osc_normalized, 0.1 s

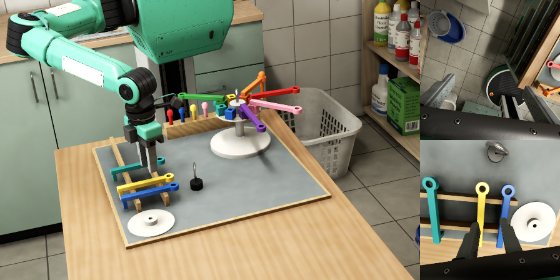R 673 -368 968, 0 0 -100, 99 12 0, 33. L 569 347 1238, 0 0 -100, 0 -100 0, 110. Base. Camera 2109 -819 1794, -81 35 -46, 44 89 -9

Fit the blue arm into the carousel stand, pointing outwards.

[0.033, -0.051, -0.014, 0.011, 0.008, -0.110, 0.40, 0.000, 0.000, 0.000, 0.000, 0.000, 0.000, -1.00, 0.000, 0.000, 0.000]
